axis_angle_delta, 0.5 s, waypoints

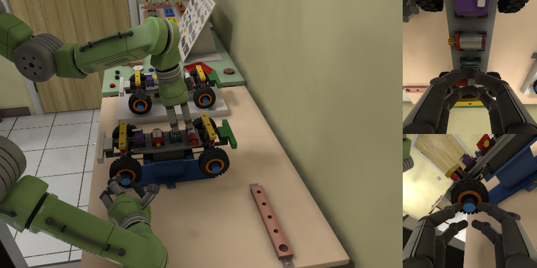R 339 -47 79, -21 96 -18, 73 3 -68, 27, tips 18 -22 146, 18 21 146, -18 10 143, -18 -12 144. L 507 71 165, 17 1 -98, 1 100 1, 0, tips 18 3 145, 18 -6 145, -18 -5 145, -18 4 146. Base. Camera 431 -670 670, 14 80 -58, 99 -17 0

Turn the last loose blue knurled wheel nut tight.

right position: 1.7 0.2 -0.5; rotation: 0.20 -0.97 0.14 59.0; gripper: 2.6; thumb: 0.0 0.1 0.1; index: 0.0 0.1 0.0; middle: 0.0 0.9 0.3; ring: 0.0 -0.9 0.3
left position: -0.2 0.1 -1.1; rotation: 0.49 -0.07 0.87 0.3; thumb: 0.0 -3.0 -2.0; index: 0.0 4.2 -3.2; middle: 0.0 4.0 -3.2; ring: 0.0 -4.0 -3.3
base: 0.0 0.0 0.0
